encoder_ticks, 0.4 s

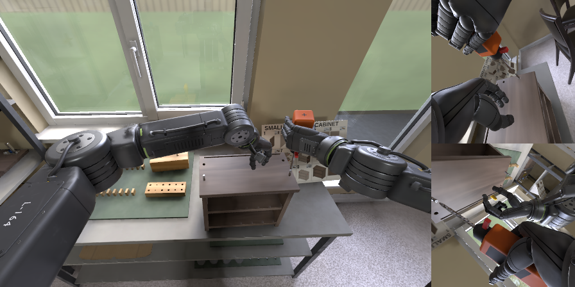R joints 79 79 -81 138 15 -40 -19, 526 -234 1194, 95 -28 -11, 26 95 -18, 39, tips 6 2 106, 18 62 109, 3 45 101, -10 45 98, -26 66 93. L joints 86 7 -86 85 70 -59 27, 517 -145 1077, 0 0 -100, -57 82 0, 22, tips 12 -22 105, 20 -57 105, 5 -57 105, -8 -34 55, -18 -33 50. Torso joints 800. Base. Head -2 40. Camera 140 -5 1479, 76 -3 -64, -3 -100 0
2947,2948,1123,3617,2223,1598,1833,39,6,2,106,18,62,109,3,45,101,-10,45,98,-26,66,93,3027,2133,1072,3020,2844,1372,2350,22,12,-22,105,20,-57,105,5,-57,105,-8,-34,55,-18,-33,50,800,0,0,2048,2026,2502

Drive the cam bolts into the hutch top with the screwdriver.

2940,2950,1122,3623,2205,1594,1838,24,4,21,107,17,41,105,4,34,94,-9,35,93,-26,64,93,3026,2133,1072,3021,2844,1372,2351,22,12,-22,105,20,-57,105,5,-56,105,-8,-34,55,-17,-33,50,800,0,0,2048,2024,2502
